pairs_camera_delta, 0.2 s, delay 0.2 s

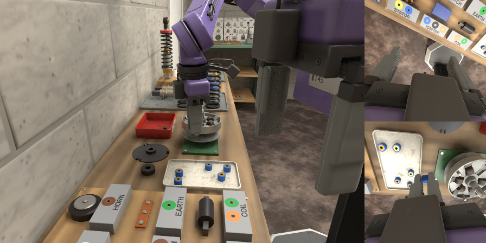R 30 11 623, 4 90 43, -19 -42 89, 13. L 105 21 237, 1 92 38, -18 -37 91, 94. Base. Camera 352, -1 -92 -38

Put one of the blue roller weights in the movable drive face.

R: position x=-5 y=-87 z=+76 rotation rx=+7.6 ry=+34.6 rz=+14.7 grip=-4 | L: position x=+0 y=+0 z=+0 | base forward=+0 left=+0 turn_left=+0.0
